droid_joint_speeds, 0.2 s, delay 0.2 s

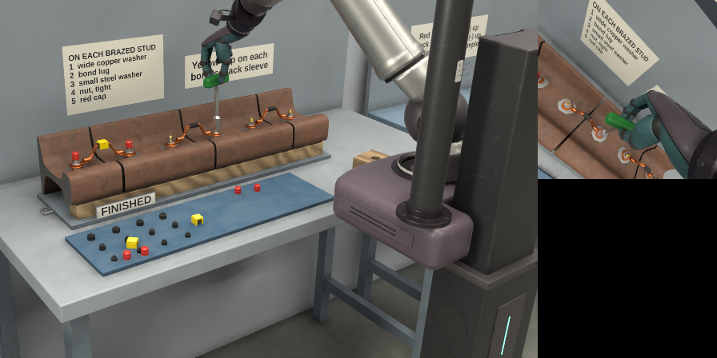R joints -29 41 -41 81 53 37 -42, 683 58 1043, -1 0 -100, 98 17 -1, 14, tips 14 33 124, 24 61 125, 8 62 125, -10 43 56, -22 42 51. Torso joints 707. Base. Camera -712 1003 1539, 71 -57 -41, -61 -79 4

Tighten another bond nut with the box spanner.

[-0.32, 0.84, -0.95, -0.52, -0.34, 1.03, 2.37, 1.00, 0.000, -0.008, 0.005, 0.000, 0.000, 0.000, -0.004, 0.007, 0.002, 0.000, 0.000, 0.000, 0.000, 0.000, 0.000, 0.000, 0.000, 0.000, 0.00]
